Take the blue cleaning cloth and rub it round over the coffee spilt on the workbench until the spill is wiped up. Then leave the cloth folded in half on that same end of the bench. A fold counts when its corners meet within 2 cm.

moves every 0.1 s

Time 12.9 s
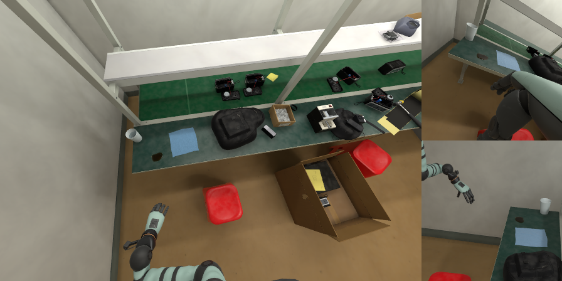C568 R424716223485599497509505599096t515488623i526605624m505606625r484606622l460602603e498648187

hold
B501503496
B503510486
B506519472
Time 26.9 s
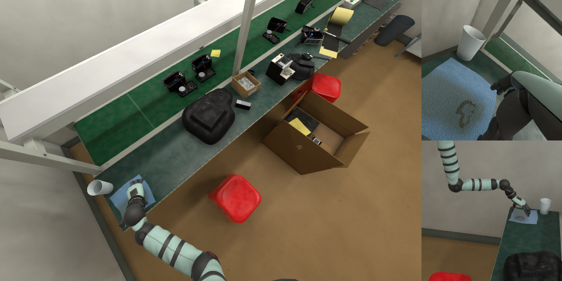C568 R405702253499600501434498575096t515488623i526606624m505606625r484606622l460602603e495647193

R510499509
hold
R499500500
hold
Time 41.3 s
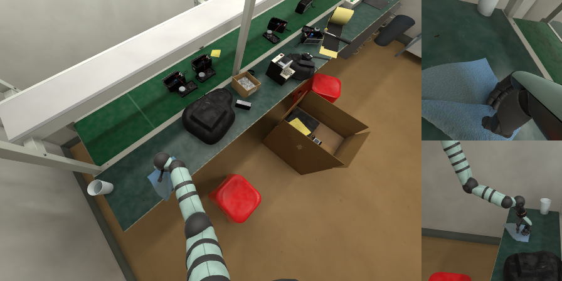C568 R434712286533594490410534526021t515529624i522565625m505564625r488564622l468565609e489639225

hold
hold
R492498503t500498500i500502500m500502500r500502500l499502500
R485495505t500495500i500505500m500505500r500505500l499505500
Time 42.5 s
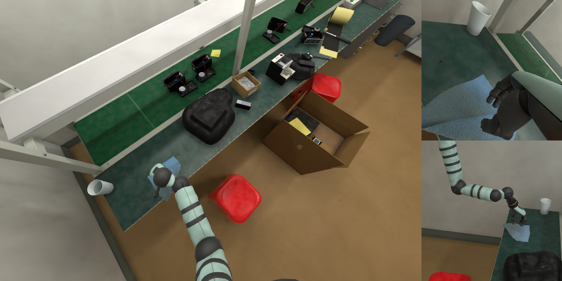C568 R433701273515599497412514546030t515525624i522569626m505569625r487569621l467570609e498646206

R512497468507511511500
R512498467507511511500
R511498467507511510500
R511498468507511510500
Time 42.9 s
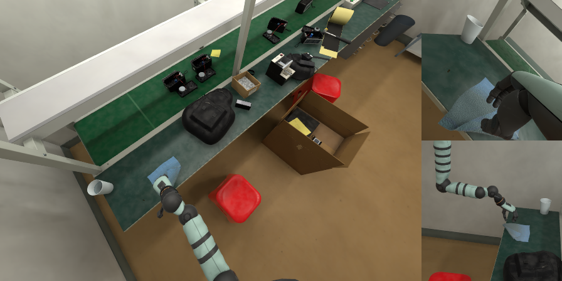C568 R436700261500600504419498559030t515525624i522569626m505569625r487569621l467570609e511648182

R512498467507511510500
R512498468507511510500
R511498472507510509500
R509499476506509508500
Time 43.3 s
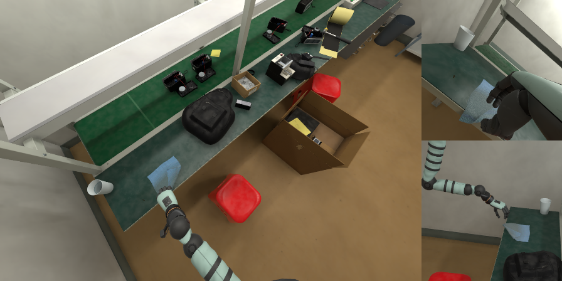C568 R441699246486598516433479571030t515525624i522569626m505569625r487569621l467570609e530643169

R507499483504506506500
hold
hold
hold
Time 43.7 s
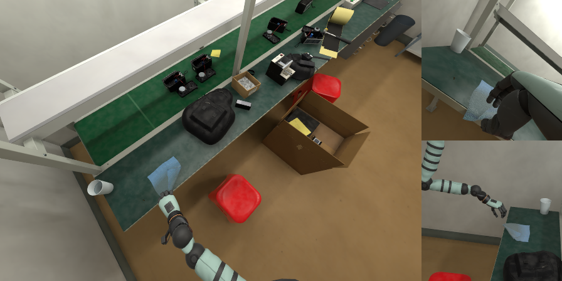C568 R442698243483597519436474573030t515525624i522569626m505569625r487569621l467570609e538641170

R500502499501500501500
R499508497506500505500t500497500i500502500m500502500r500503500l499502500
R499515495510500509500
R500518494512500510500
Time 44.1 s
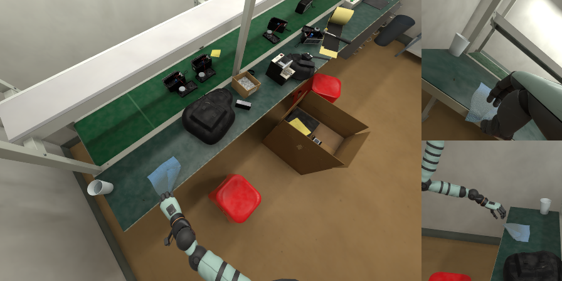C568 R442703242474592529439461569034t515522624i523571626m505571625r487572621l467572609e541640173

R500518494513500511500
R499518494513500511500
R499518495512500510500
R498517495512501510500
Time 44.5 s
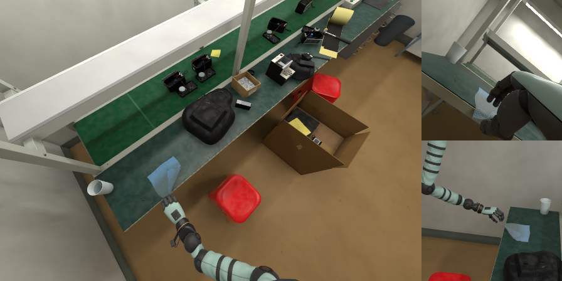C568 R441710241460580545447440560034t515522624i523571626m505571625r487572621l467572609e542641186

R498517495512501510500
R498514497511500509500
R497510498509500508500
R498510499507501506500
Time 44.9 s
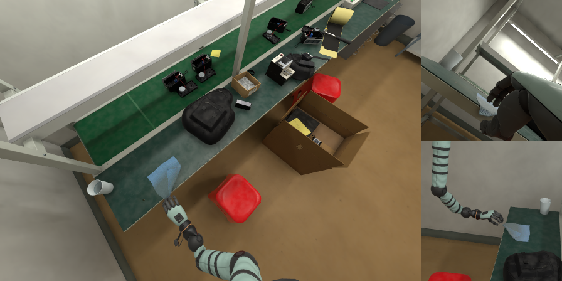C568 R440715240450566556457425550034t515522624i523571626m505571625r487572621l467572609e526646195

R496508500506500505500
R494506504
R492505508
R492504511
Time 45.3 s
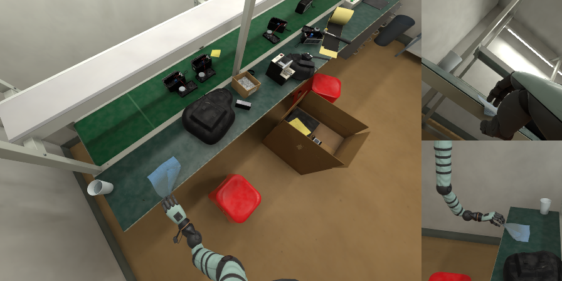C568 R437717242448562559459421546034t515522624i523571626m505571625r487572621l467572609e515648190

R492502510500500500500
hold
R499500501
hold
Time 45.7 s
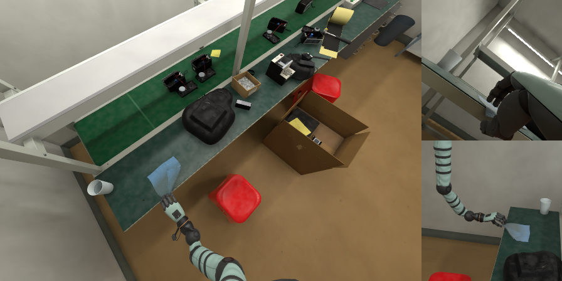C568 R435717244448562559459421546034t515522624i523571626m505571625r487572621l467572609e515648189

hold
Rt500503500i500497500m500498500r500498500l500498500
Rt500506500i499494500m500495500r500495500l501495500
hold
